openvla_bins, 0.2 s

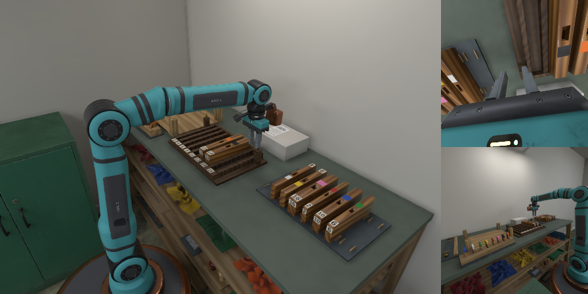R 143 -17 1210, 1 85 52, -58 -42 70, 31. Base. Camera 1610, -1 -86 -51

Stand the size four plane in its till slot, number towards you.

157 140 105 128 128 128 73 128 128 128
